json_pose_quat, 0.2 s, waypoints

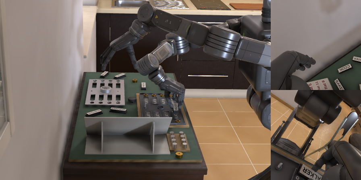R 369 55 63, -11 -5 -99, -99 9 11, 7, tips 15 30 124, 16 59 126, 7 45 63, -10 43 55, -22 42 51. L 604 172 271, 0 0 -100, -100 0 0, 96, tips 15 12 123, 21 -106 124, 4 -106 125, -13 -107 122, -28 -104 102. Base. Camera 607 1761 804, -4 -93 -37, -100 3 3
{"right": {"position": [0.369, 0.055, 0.063], "rotation": [0.057, 0.675, -0.735, -0.020], "gripper": 0.007, "thumb": [0.015, 0.030, 0.124], "index": [0.016, 0.059, 0.126], "middle": [0.007, 0.045, 0.063], "ring": [-0.010, 0.043, 0.055], "little": [-0.022, 0.042, 0.051]}, "left": {"position": [0.604, 0.172, 0.271], "rotation": [0.002, 0.707, -0.707, 0.000], "gripper": 0.096, "thumb": [0.015, 0.012, 0.123], "index": [0.021, -0.106, 0.124], "middle": [0.004, -0.106, 0.125], "ring": [-0.013, -0.107, 0.122], "little": [-0.028, -0.104, 0.102]}, "base": [0.000, 0.000, 0.000]}

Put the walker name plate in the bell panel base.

{"right": {"position": [0.366, 0.062, 0.051], "rotation": [0.058, 0.706, -0.705, -0.018], "gripper": 0.000, "thumb": [0.016, 0.042, 0.121], "index": [0.017, 0.047, 0.122], "middle": [0.006, 0.045, 0.063], "ring": [-0.010, 0.044, 0.055], "little": [-0.021, 0.041, 0.051]}, "left": {"position": [0.604, 0.171, 0.271], "rotation": [0.001, 0.707, -0.707, -0.001]}, "base": [0.000, 0.000, -0.001]}
